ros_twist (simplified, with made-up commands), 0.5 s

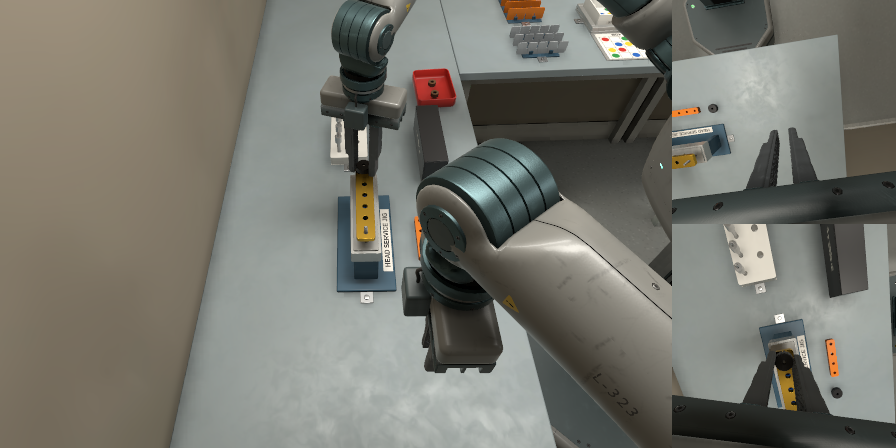R 635 -103 144, 0 0 -100, -94 34 0, 26. L 564 286 240, 0 -1 -100, 0 100 -1, 16. Base. Camera 647 477 729, 5 -61 -79, -100 -1 -5

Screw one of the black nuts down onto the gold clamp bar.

right_twist: {linear: {x: 0.000, y: -0.001, z: 0.000}, angular: {x: 0.00, y: 0.00, z: 1.94}}
right_gripper: {position: 0.041}
left_twist: {linear: {x: 0.000, y: 0.000, z: 0.000}, angular: {x: 0.00, y: 0.00, z: 0.00}}
left_gripper: {position: 0.016}
cmd_vel: {linear: {x: 0.000, y: 0.000}, angular: {z: 0.000}}
